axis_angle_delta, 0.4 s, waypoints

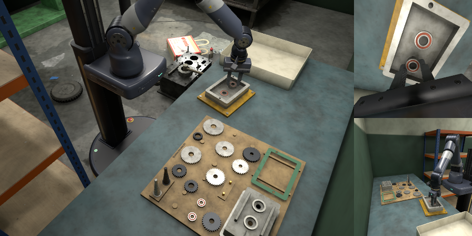R 482 235 64, 0 -2 -100, -86 -50 0, 34. Base. Camera 800 -662 811, -39 56 -73, 82 58 0

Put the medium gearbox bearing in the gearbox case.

position: -0.1 0.0 -0.8; rotation: -0.98 -0.18 0.01 0.5; gripper: 0.0
base: 0.0 0.0 0.0
